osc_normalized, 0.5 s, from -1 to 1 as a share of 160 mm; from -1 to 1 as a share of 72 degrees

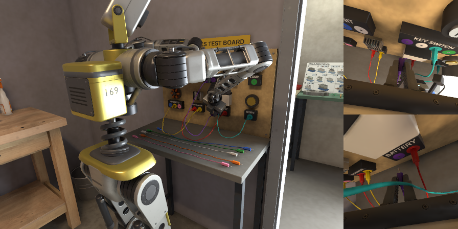R 559 -73 119, 57 35 -74, 1 -91 -42, 13. L 555 -37 299, 56 2 -83, 3 -100 0, 13. Base. Camera -417 -600 461, 73 62 -29, 63 -77 -5

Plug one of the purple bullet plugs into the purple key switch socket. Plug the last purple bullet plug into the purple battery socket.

[0.050, -0.029, -0.002, 0.000, 0.000, 0.000, 1.00, 0.072, -0.021, 0.002, 0.006, -0.006, -0.005, 1.00, 0.000, 0.000, 0.000]
